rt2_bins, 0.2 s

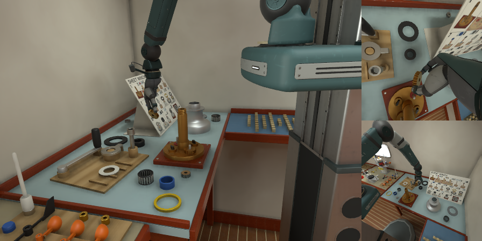R 429 -294 150, -20 57 -80, 27 -75 -60, 25, tips 15 19 124, 15 73 125, 7 45 63. Base. Camera 324 646 408, 0 -95 -30, -100 1 -4

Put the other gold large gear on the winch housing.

0 128 128 128 128 128 128 228 128 128 128 128 128 128 128 128 128 114 128 128
